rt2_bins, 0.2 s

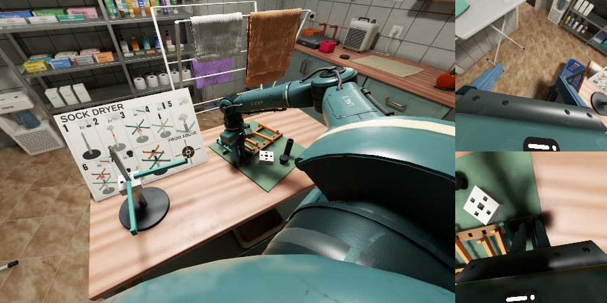R 425 -441 44, -26 0 -96, 1 100 0, 19. L 375 445 327, 76 14 -63, 18 -98 0, 110. Base. Head -43 44. Camera 89 -57 553, 53 -50 -69, -69 -73 0

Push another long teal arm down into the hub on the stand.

0 128 128 128 128 128 128 251 128 128 128 128 128 128 0 128 128 128 128 128
